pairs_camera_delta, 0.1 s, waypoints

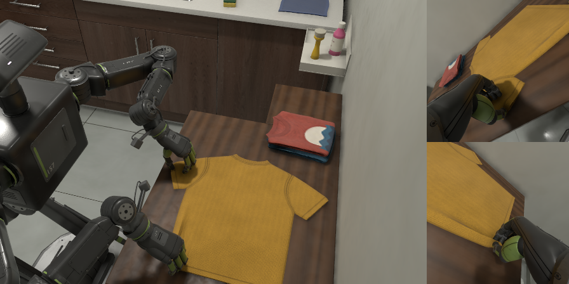R -112 305 1005, 0 71 70, 97 18 -19, 0, tips 17 44 120, 21 59 124, 4 60 124, -12 61 122, -28 63 109. L -111 83 1232, -1 72 70, -97 -19 18, 27, tips 15 -25 125, 21 -68 125, 4 -67 125, -12 -68 122, -28 -70 109. Base. Camera 933, 1 -72 -70

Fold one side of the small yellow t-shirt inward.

R: position x=+4 y=+1 z=+0 rotation rx=-0.4 ry=-0.4 rz=+0.4 grip=-1 thumb thumb_x=+4 thumb_y=+28 thumb_z=-17 index index_x=-1 index_y=-19 index_z=-8 middle middle_x=+0 middle_y=-10 middle_z=-4 ring ring_x=+0 ring_y=-4 ring_z=+0 little little_x=+0 little_y=-4 little_z=+0 | L: position x=+3 y=+4 z=+2 rotation rx=-0.3 ry=+0.1 rz=-0.1 grip=-12 thumb thumb_x=+0 thumb_y=-6 thumb_z=+0 index index_x=+0 index_y=+6 index_z=+0 middle middle_x=+0 middle_y=+6 middle_z=+0 ring ring_x=+0 ring_y=+7 ring_z=+0 little little_x=+0 little_y=+7 little_z=+0 | base forward=+0 left=+0 turn_left=+0.0
